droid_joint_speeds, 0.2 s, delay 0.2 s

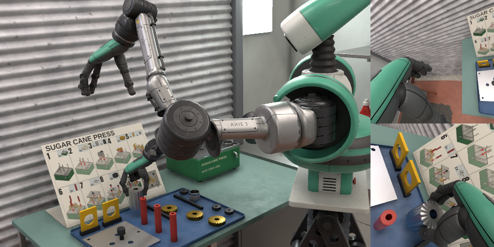R joints 47 22 -49 68 33 -58 23, 623 -121 92, -1 0 -100, 98 20 -1, 43, tips 15 17 124, 24 76 125, 6 75 125, -10 42 57, -22 42 51. L joints 89 41 -44 95 62 -109 38, 508 209 525, 0 0 -100, -100 0 0, 96, tips 15 12 123, 21 -106 124, 4 -106 125, -13 -107 122, -28 -104 102. Torso joints 447. Base. Camera -47 1209 739, 32 -91 -26, -94 -33 -4

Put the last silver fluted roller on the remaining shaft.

[-0.08, 0.44, 0.27, 0.52, 0.05, -0.40, 0.27, 0.70, 0.000, 0.000, 0.000, 0.000, 0.000, 0.000, 0.000, 0.000, 0.000, 0.000, 0.000, 0.000, 0.000, 0.000, 0.000, -0.01, 0.01, 0.00, -0.01, 0.00, 0.01, -0.02, 0.00, 0.000, 0.000, 0.000, 0.000, 0.000, 0.000, 0.000, 0.000, 0.000, 0.000, 0.000, 0.000, 0.000, 0.000, 0.000, 0.000, 0.000, 0.000, 0.00]
